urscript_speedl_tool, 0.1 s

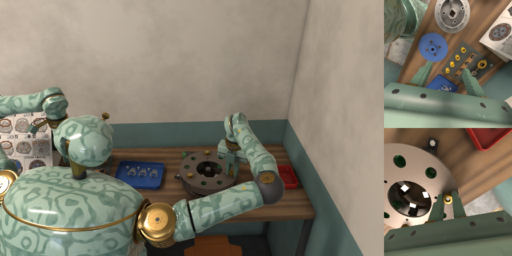R 163 879 1045, 0 100 0, 93 0 -38, 18. L -434 786 1026, 0 100 0, -41 0 91, 66. Base. Camera 991, 1 55 84, 100 -2 0

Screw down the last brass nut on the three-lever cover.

speedl(in_tool([0.001, 0.000, 0.000, -0.03, -0.07, 2.10]), a=5) # right
rq_move(255) # right
speedl(in_tool([0.000, 0.000, 0.000, 0.00, 0.00, 0.00]), a=5) # left
rq_move(101) # left
set_base([0.000, 0.000, 0.00])
